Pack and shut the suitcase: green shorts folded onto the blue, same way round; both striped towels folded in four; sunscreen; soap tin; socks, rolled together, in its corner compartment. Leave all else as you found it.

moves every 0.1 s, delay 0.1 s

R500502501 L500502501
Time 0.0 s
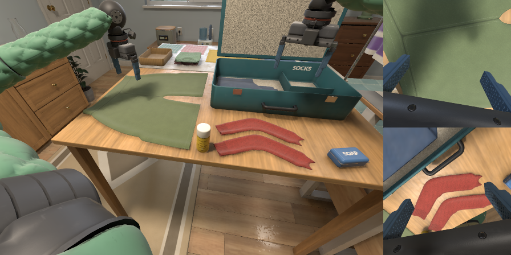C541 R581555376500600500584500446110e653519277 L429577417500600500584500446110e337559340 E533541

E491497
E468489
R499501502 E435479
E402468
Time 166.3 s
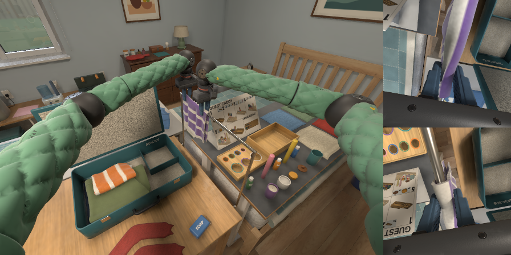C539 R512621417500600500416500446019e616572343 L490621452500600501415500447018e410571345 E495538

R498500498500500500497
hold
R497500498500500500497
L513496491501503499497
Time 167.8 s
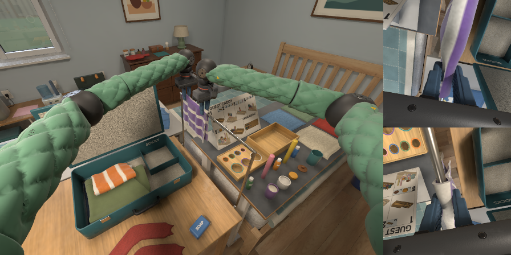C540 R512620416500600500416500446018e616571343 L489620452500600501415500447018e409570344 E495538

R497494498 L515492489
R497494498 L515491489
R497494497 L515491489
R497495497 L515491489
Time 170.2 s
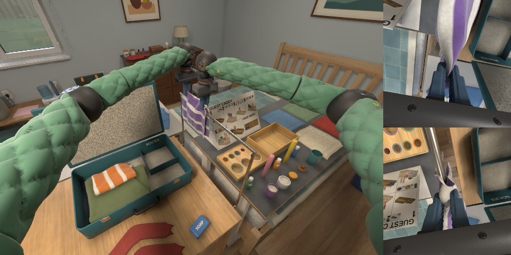C539 R512613417500600501416500446012e615568344 L490613452500600500415500447008e410567345 E495538

hold
hold
hold
hold
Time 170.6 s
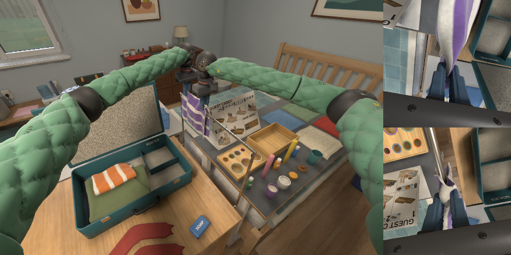C539 R512613417500600501416500446012e616568344 L490613452500600500415500447008e410567345 E495538

hold
hold
hold
R498498498500500500494 L512495491
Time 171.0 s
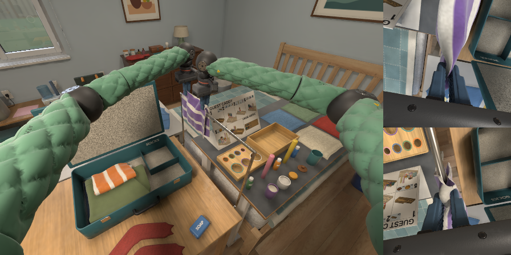C539 R512613417500600501416500446012e616568344 L490613452500600500415500447008e410567345 E495538

R498496498500500500494 L512494491
R498495498500500500494 L512493491
R498496498 L512493491
R499496498 L512493491
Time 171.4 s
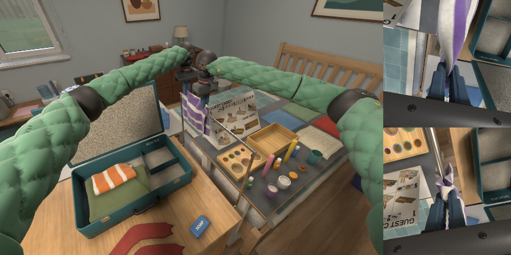C539 R512612416500600501416500446006e616568344 L490612452500600500415500447008e410566345 E495538

R499496498 L512494490
L512495490
hold
hold
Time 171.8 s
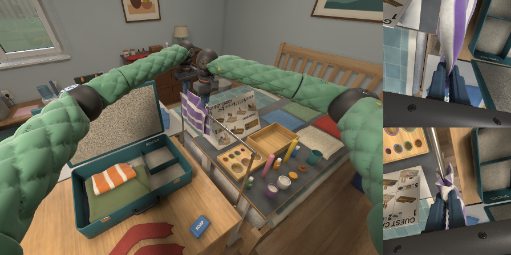C539 R512611416500600501416500446006e616567344 L489611452500600500415500447008e410566345 E495538

hold
hold
hold
hold
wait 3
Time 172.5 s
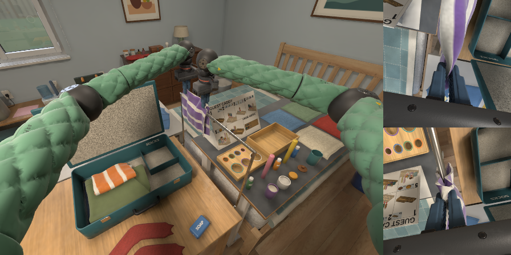C539 R512611416500600501416500446006e616567344 L490611452500600500415500447008e410566345 E495538

hold
hold
hold
R498490498 L512488491
R498481497499500500500 L511479491
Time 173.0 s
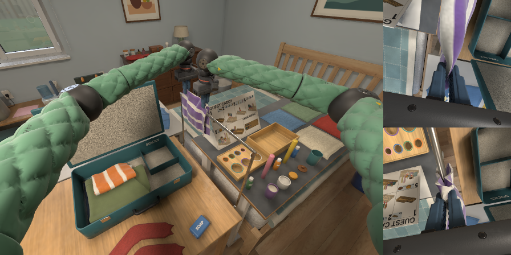C539 R512611416500600500416500446006e616567343 L489611452500600500415500447008e410565345 E495538

R497477496 L511474491
R497477495 L511473490501503499500
R496474495 L511472488
R495473496e489493506 L510472487e543487506
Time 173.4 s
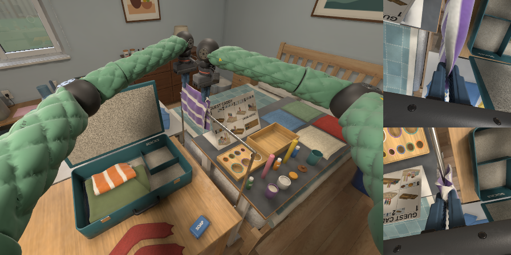C539 R512601415500600500416500446006e616563344 L488601452500600500416501446008e410561345 E495538

R494473495 L508469486
R493471494 L506468486501503500500
R490472491 L502471484
R488473489 L498471483500502500500
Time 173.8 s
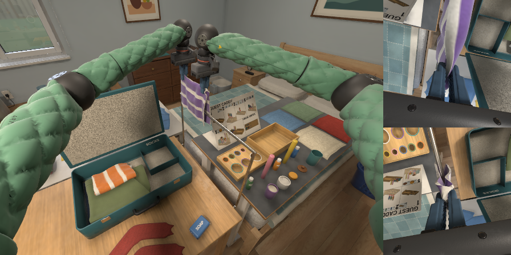C539 R510589413500600500416499446006e615557345 L487589450500600501416501446008e407556345 E495538

R485475485e490478504 L492474480500501500500
R483480481500499500500 L488481478500500500500e516494503
R482482478500498500500 L482484476500499500500e509497502
R481487476499498500500 L482486473500499500500e505499501
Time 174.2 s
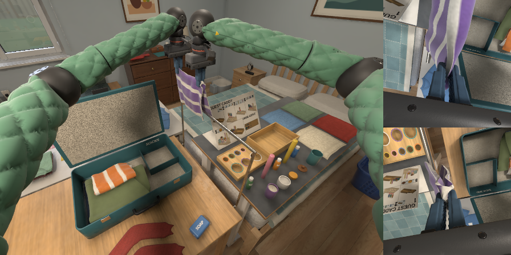C539 R505579407500600500416500445006e613546345 L480579444500600501417500445008e399552343 E495538

R482491476500497500500 L483492472500498499500
R483492475500497500500 L482492473500497499500e501498501
R483495474499497500500 L481496473499497500500e497493498
R484496473499497500490e493499503 L481497472499497500500e499497500
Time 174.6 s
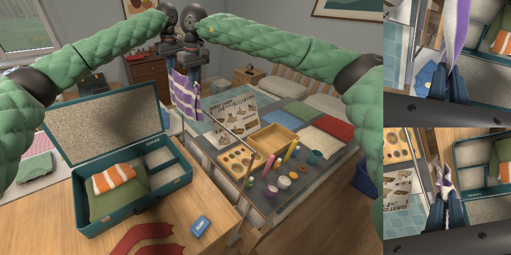C540 R498575396500600500419500442006e611544346 L473575432500600501418501442008e385550338 E495538

R485498473500496500500e496492501 L481499471499496500500e497505498
R486501473500496500500e496499502 L482501470499496500500e497501497
R487500474500496500500 L484501471500495499500e495493497
R488502474500495500500 L484502471500495499500e496499498
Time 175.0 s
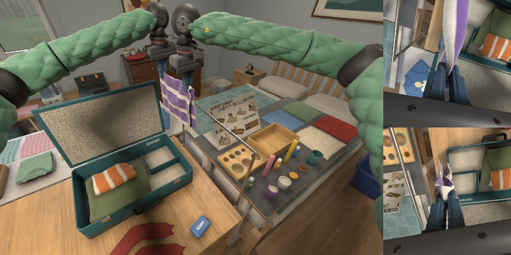C540 R493575385500600500422500438005e611538346 L465575419500600501422500438007e372547332 E495538

R489503475500495500500 L485504472499495500500
R489505476499495500500 L485506471499495500500
R490505478499495500500 L486506473499495500500
R490506478500495500500 L486506474499495500500
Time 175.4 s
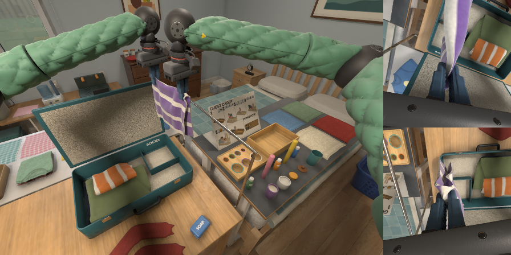C539 R489577376500600500427500432005e609539347 L459577407500600501427501432007e360547325 E495538

R491507479500495500500 L487507474500496499500
R492507479499495500500 L488508475500496499500
R493507480499495500500 L490508477499495500500e505508504
R495508482500495500500 L492508478499496500500e506507505
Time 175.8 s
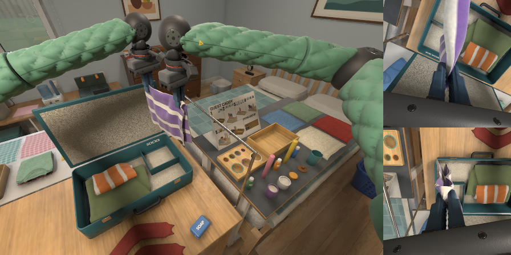C539 R486580367500600499432500427005e608541348 L454580397500600501432501427007e352550319 E495538

R496508484500496500500 L493508479500496500500
R496507485500497500500 L494507481500496500500
R497505489500498500500 L496505488
hold
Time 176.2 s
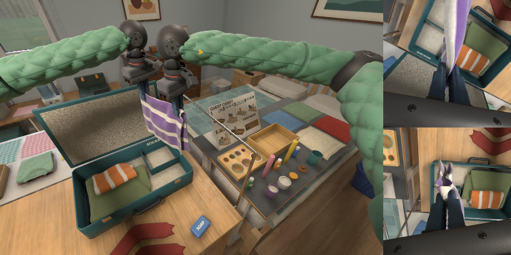C539 R486583361500600500436500423005e608543348 L452584389500600501436500423007e347551315 E495538

L499500499
hold
hold
hold
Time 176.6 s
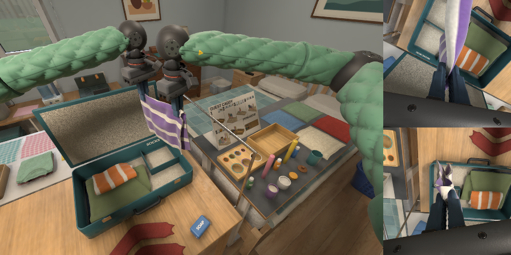C539 R486583361500600500436500423005e607543348 L451584389500600500436500423007e346552315 E495538

R496500498
L498500499
hold
hold
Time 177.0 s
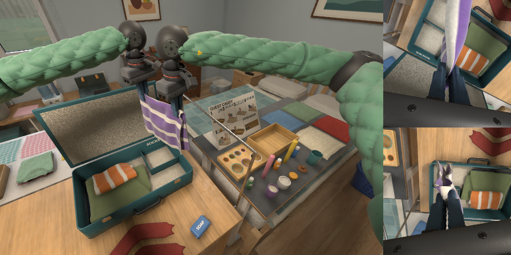C539 R485583361500600500436500423005e607543349 L451584389500600500436500423007e346552314 E495538

R498499497
hold
hold
hold
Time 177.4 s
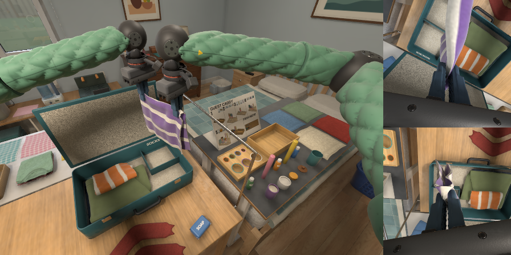C539 R485583361500600500436500423005e607543348 L451584389500600500436500423007e346552314 E495538

hold
hold
hold
hold
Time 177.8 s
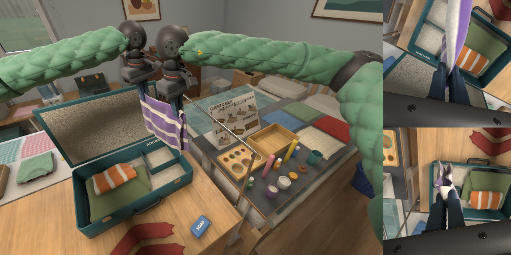C539 R485583361500600500436500423005e607543348 L451584389500600500436500423007e346552314 E495538

hold
hold
hold
hold
hold
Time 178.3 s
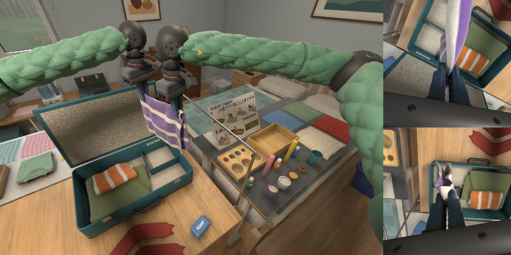C539 R485583361500600500436500423005e607543348 L451584389500600500436500423007e346552314 E495538

hold
hold
hold
hold
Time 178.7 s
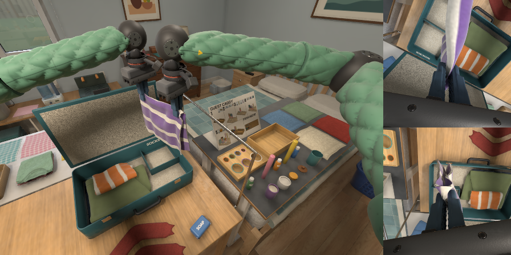C539 R485583361500600500436500423005e607543348 L451584389500600500436500423007e346552314 E495538

B499504503
B496511510
R494500498 B493519516
B490528523
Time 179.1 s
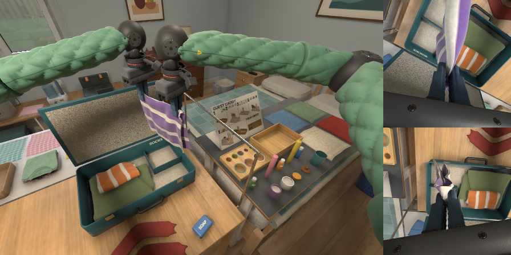C539 R484583361499600499436499423005e605543348 L450584389499600500436500423007e344551316 E495538

B487535530
B485540536
B483546542
B481550545
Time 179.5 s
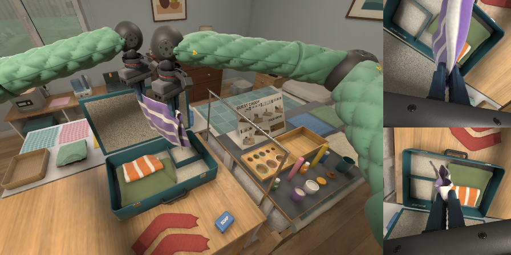C539 R482583361501600500436500423005e607542349 L448584389500600500436500423007e347552316 E495538

B477556548
B475559545
R482503504500499499500 B478555548
B480553550
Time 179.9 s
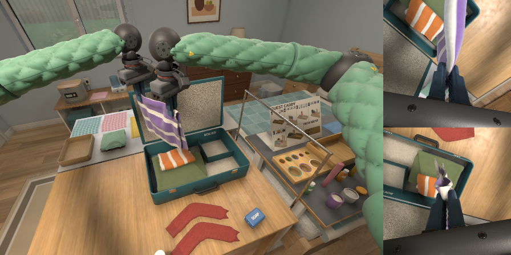C539 R478583365499600500436500423005e599544356 L444583393499600501436500423007e340554323 E495538

B481550548
B483545542
B485540537
B487534531
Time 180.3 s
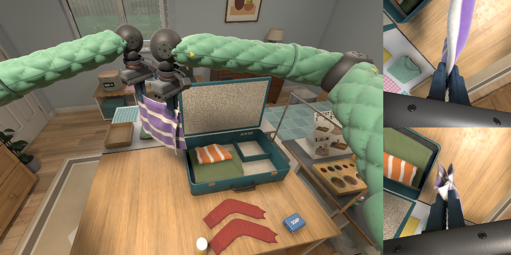C539 R482584365501600500436500423005e605545354 L448585394501600500436501423007e347554321 E495538

R503500500 B489528526
B491521521
B495512512
hold
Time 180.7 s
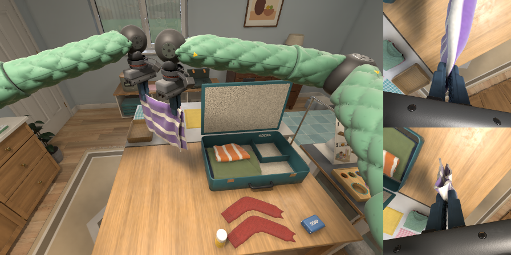C538 R484584371500600500436500423005e607546362 L450584399501600501436501423007e349555330 E495538

hold
hold
hold
L489499495
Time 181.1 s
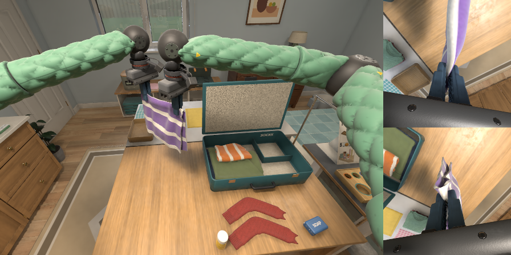C538 R484585370499600499436499423005e602546357 L450585398499600500436500423007e345554325 E495538

hold
hold
hold
hold
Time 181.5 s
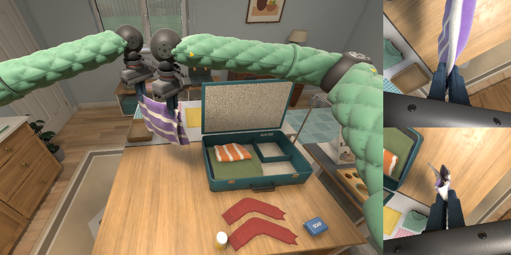C538 R480584367500600500436500423005e599545357 L447585395500600501436500423007e342554321 E495538

hold
R504502504 L505502503
hold
L500503504
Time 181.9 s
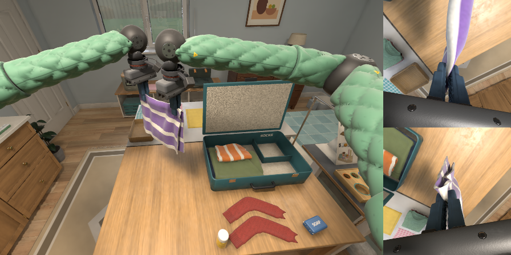C538 R483584370500600500436500423005e603546360 L450584398500600501436501423007e346555327 E495538

hold
hold
hold
hold
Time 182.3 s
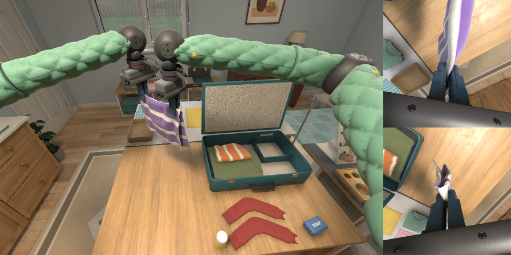C538 R482584369500600499436499423005e600546357 L448585397500600500436500423007e344555323 E495538

E503508
E510528
E517549
E520557
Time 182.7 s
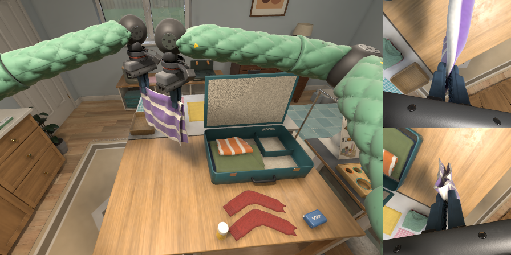C542 R485582369500600500435500424005e604544357 L452583398500600501434501424007e346553328 E496542

E515543
R502502502
hold
hold
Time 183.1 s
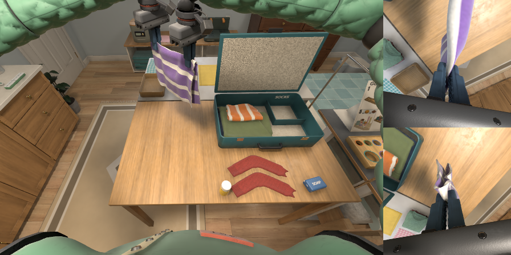C552 R495578373500600500430500428005e614540352 L464578404500600500430500429007e355548340 E500552

hold
hold
hold
hold
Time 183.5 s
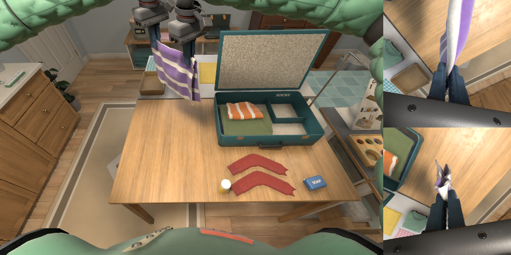C552 R494578372500600500430500429005e612540351 L463578403500600500430500429007e353548339 E500552

hold
hold
hold
hold
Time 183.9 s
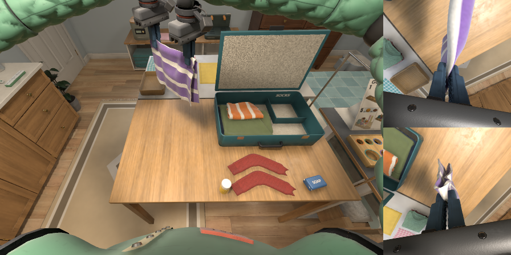C552 R495577372500600500430500429005e614540353 L464578404500600501430500429007e354548340 E500552

hold
hold
hold
hold
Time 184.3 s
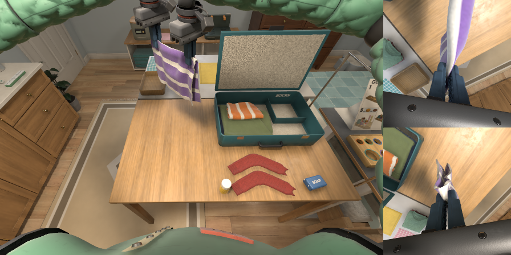C552 R495578373500600500430500429005e614540352 L464578404500600500430500429007e355548341 E500552

hold
hold
R503507503500496500500 L499506498500496500500
R509514508500492500500 L502512499500492500500
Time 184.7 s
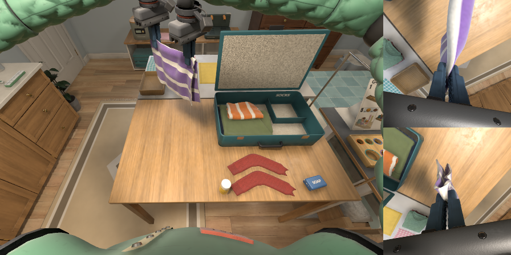C552 R495578373500600500431500428005e613540352 L463579403500600500430500428007e354548340 E500552

R514518512500490500500 L504517500500490500500
R515520514500489500500 L504519501500490500500
R516523516500489500500 L504521501500489500500
R515524517501488500500 L505523501500488500500
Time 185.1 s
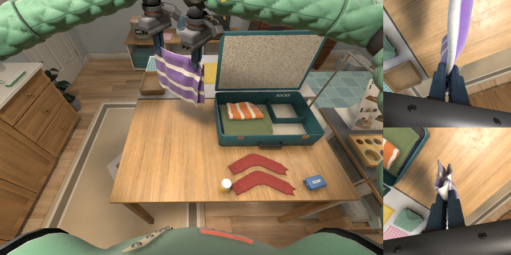C552 R502586379500600499442499418005e619545351 L466586404500600500442500419006e356552342 E500552

R514525517501487500500 L504526501500487500500
R513527517500487500500 L503528500500487500500e511508507
R510529517500487500500 L502529499500487500500
R509531515500487500500 L502531496500487500500
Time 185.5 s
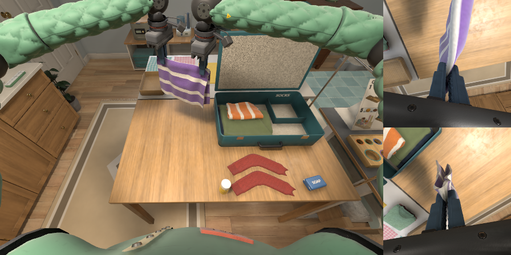C552 R508598386499600499459499409005e622552347 L468598404499600500459500409006e356557341 E500552

R506533512501487500500 L500533494500488499500
R503535509501488500500 L498535493501488499500
R500536507501490500500 L496536491501489500500
R499538506501490500500 L496538491500490500500e510516505
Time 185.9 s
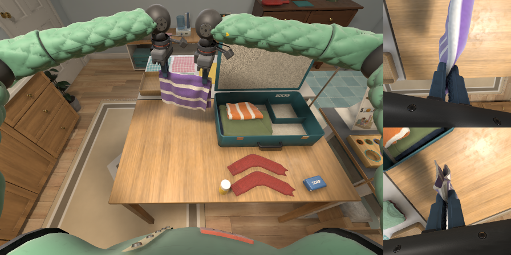C552 R510613391499600500476499403005e623559346 L468613402500600500476500403006e354564339 E500552

R499537506500490500500e509516493 L495538492500491500500e509513505
R498537506500491500500 L495537493500492500500
R496535505500493500500 L494536494500493500500
R495536505500493500500 L494536495500493500500
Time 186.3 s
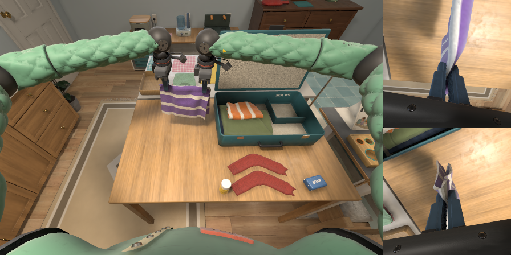C552 R510628395500600500490500401005e623565347 L467628399499600500489500401006e354570338 E500552

R494535504500494500500 L493535495500494500500
R492533503501495500500 L493533496500495499500
R491530502501496500500 L491530496500496499500
R490527501501497500500 L490528497500497500500
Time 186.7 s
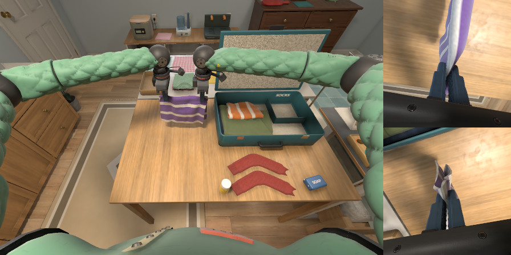C552 R508643397500600500498500400005e619573347 L464643398500600499498499400006e353578336 E500552

R490525500500498500500 L490525497e505506502
R491521500500498500500 L490521497501499500500e505505502
R494513499 L493513498
L497505498500499500500
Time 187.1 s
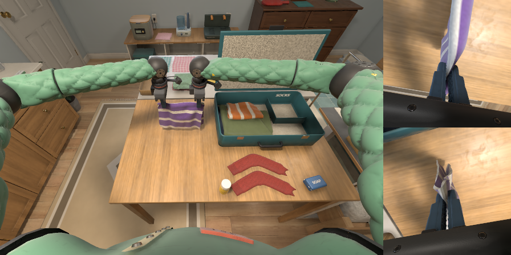C552 R504654397500600499501499400005e615579348 L460653397499600500500500400006e351582333 E500552

hold
hold
hold
hold
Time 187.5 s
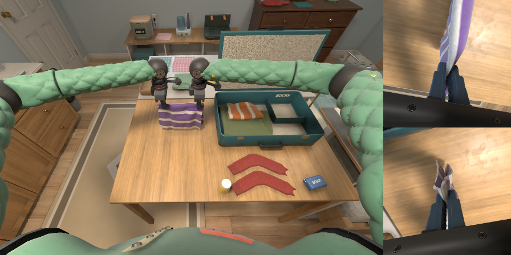C552 R505654398500600500501500400005e615579349 L461654397499600500501500400006e351583333 E500552

R500501501 L499501501
R501501501 L500501501
hold
hold
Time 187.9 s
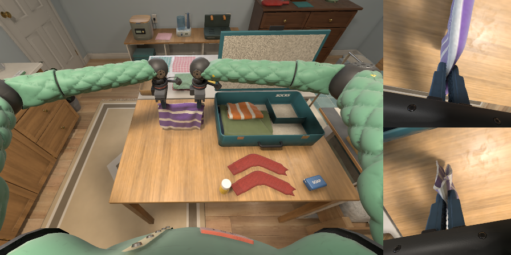C552 R505654398500600500501500400005e615579348 L461654397499600500501500400006e351583333 E500552

hold
hold
hold
hold
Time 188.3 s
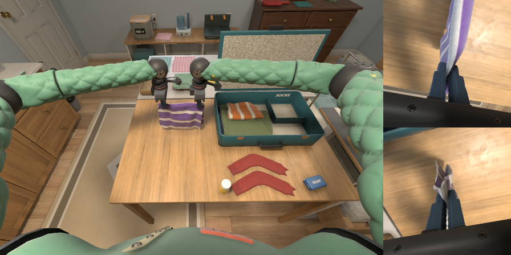C552 R505654398500600500501500400005e615579348 L460654397499600500501500400006e351583333 E500552

hold
hold
R500505494503500500500 L499505494503500500500
R500510489506500500500 L498510488506500500500
